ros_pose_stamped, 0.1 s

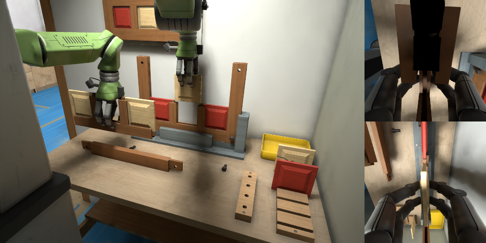R 571 -65 252, 0 -1 -100, 100 0 0, 9, tips 19 -13 145, 18 12 146, -18 12 146, -18 -13 146. L 382 148 139, -1 9 -100, 100 -2 -1, 15, tips 18 15 146, 18 -16 146, -18 -16 146, -18 15 146. Base. Camera -221 -331 470, 86 31 -41, 34 -94 1
right_pose: {position: {x: 0.5706, y: -0.0653, z: 0.2522}, orientation: {x: 0.706, y: 0.708, z: -0.003, w: 0.005}}
right_gripper: {position: 0.0091}
right_thumb: {thumb_x: 0.0186, thumb_y: -0.0132, thumb_z: 0.1451}
right_index: {index_x: 0.0184, index_y: 0.0120, index_z: 0.1458}
right_middle: {middle_x: -0.0184, middle_y: 0.0120, middle_z: 0.1457}
right_ring: {ring_x: -0.0184, ring_y: -0.0132, ring_z: 0.1456}
left_pose: {position: {x: 0.3821, y: 0.1475, z: 0.1388}, orientation: {x: -0.713, y: -0.700, z: -0.029, w: 0.034}}
left_gripper: {position: 0.0150}
left_thumb: {thumb_x: 0.0179, thumb_y: 0.0146, thumb_z: 0.1457}
left_index: {index_x: 0.0184, index_y: -0.0164, index_z: 0.1457}
left_middle: {middle_x: -0.0184, middle_y: -0.0160, middle_z: 0.1459}
left_ring: {ring_x: -0.0184, ring_y: 0.0153, ring_z: 0.1458}
base: {forward: 0.0000, left: 0.0000, turn_left: 0.000}

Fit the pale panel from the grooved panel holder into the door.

right_pose: {position: {x: 0.5707, y: -0.0659, z: 0.2474}, orientation: {x: 0.706, y: 0.708, z: -0.003, w: 0.005}}
right_gripper: {position: 0.0000}
right_thumb: {thumb_x: 0.0185, thumb_y: 0.0124, thumb_z: 0.1302}
right_index: {index_x: 0.0184, index_y: -0.0258, index_z: 0.1213}
right_middle: {middle_x: -0.0184, middle_y: -0.0264, middle_z: 0.1210}
right_ring: {ring_x: -0.0184, ring_y: 0.0247, ring_z: 0.1210}
left_pose: {position: {x: 0.3820, y: 0.1474, z: 0.1399}, orientation: {x: -0.713, y: -0.700, z: -0.029, w: 0.034}}
left_gripper: {position: 0.0002}
left_thumb: {thumb_x: 0.0189, thumb_y: -0.0154, thumb_z: 0.1277}
left_index: {index_x: 0.0194, index_y: 0.0225, index_z: 0.1217}
left_middle: {middle_x: -0.0184, middle_y: 0.0240, middle_z: 0.1209}
left_ring: {ring_x: -0.0174, ring_y: -0.0217, ring_z: 0.1238}
base: {forward: -0.0002, left: 0.0000, turn_left: 0.000}
